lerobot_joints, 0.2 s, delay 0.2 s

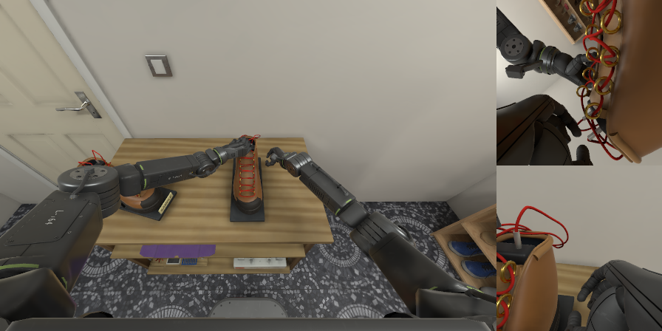R joints 38 21 -47 68 32 -32 59, 658 -78 122, 19 59 -78, 97 -22 7, 6, tips 15 26 90, 15 53 92, 5 36 63, -9 33 56, -18 33 50. L joints 66 27 -101 69 -112 -25 100, 673 20 223, 97 -24 -7, 24 97 0, 5, tips 14 -27 90, 15 -52 92, 5 -37 62, -8 -34 56, -18 -33 50. Torso joints 852. Base. Head 0 50. Camera 132 0 718, 64 0 -77, 0 -100 0
{"right_j1.pos": 37.9, "right_j2.pos": 20.7, "right_j3.pos": -46.7, "right_j4.pos": 67.7, "right_j5.pos": 32.4, "right_j6.pos": -31.5, "right_j7.pos": 58.7, "right_grip.pos": 8, "right_thumb_x.pos": 14.5, "right_thumb_y.pos": 25.7, "right_thumb_z.pos": 90.5, "right_index_x.pos": 15.1, "right_index_y.pos": 53.0, "right_index_z.pos": 92.0, "right_middle_x.pos": 4.8, "right_middle_y.pos": 36.1, "right_middle_z.pos": 62.6, "right_ring_x.pos": -8.5, "right_ring_y.pos": 33.5, "right_ring_z.pos": 55.8, "right_little_x.pos": -18.1, "right_little_y.pos": 33.0, "right_little_z.pos": 50.2, "left_j1.pos": 66.0, "left_j2.pos": 27.0, "left_j3.pos": -101.0, "left_j4.pos": 68.8, "left_j5.pos": -112.3, "left_j6.pos": -25.0, "left_j7.pos": 100.1, "left_grip.pos": 7, "left_thumb_x.pos": 14.1, "left_thumb_y.pos": -26.6, "left_thumb_z.pos": 90.2, "left_index_x.pos": 14.9, "left_index_y.pos": -52.1, "left_index_z.pos": 91.9, "left_middle_x.pos": 5.3, "left_middle_y.pos": -37.0, "left_middle_z.pos": 61.7, "left_ring_x.pos": -8.4, "left_ring_y.pos": -34.1, "left_ring_z.pos": 55.6, "left_little_x.pos": -18.1, "left_little_y.pos": -32.9, "left_little_z.pos": 50.4, "t1.pos": 852.5, "forward.pos": 0.0, "left.pos": 0.0, "turn_left.pos": 0.0, "pan.pos": 0.1, "tilt.pos": 50.1}

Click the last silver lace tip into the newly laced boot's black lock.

{"right_j1.pos": 37.9, "right_j2.pos": 20.7, "right_j3.pos": -46.7, "right_j4.pos": 67.7, "right_j5.pos": 32.4, "right_j6.pos": -31.5, "right_j7.pos": 58.7, "right_grip.pos": 8, "right_thumb_x.pos": 14.6, "right_thumb_y.pos": 25.7, "right_thumb_z.pos": 90.0, "right_index_x.pos": 14.4, "right_index_y.pos": 53.6, "right_index_z.pos": 91.6, "right_middle_x.pos": 4.8, "right_middle_y.pos": 36.2, "right_middle_z.pos": 62.8, "right_ring_x.pos": -8.6, "right_ring_y.pos": 33.4, "right_ring_z.pos": 55.7, "right_little_x.pos": -17.9, "right_little_y.pos": 33.1, "right_little_z.pos": 50.3, "left_j1.pos": 66.2, "left_j2.pos": 26.5, "left_j3.pos": -101.6, "left_j4.pos": 67.8, "left_j5.pos": -112.7, "left_j6.pos": -25.5, "left_j7.pos": 101.0, "left_grip.pos": 0, "left_thumb_x.pos": 14.7, "left_thumb_y.pos": -31.3, "left_thumb_z.pos": 90.2, "left_index_x.pos": 15.7, "left_index_y.pos": -43.5, "left_index_z.pos": 91.0, "left_middle_x.pos": 5.2, "left_middle_y.pos": -37.3, "left_middle_z.pos": 61.4, "left_ring_x.pos": -8.4, "left_ring_y.pos": -34.2, "left_ring_z.pos": 55.7, "left_little_x.pos": -17.8, "left_little_y.pos": -32.9, "left_little_z.pos": 50.4, "t1.pos": 852.5, "forward.pos": 0.0, "left.pos": -0.1, "turn_left.pos": 0.0, "pan.pos": 0.0, "tilt.pos": 50.0}
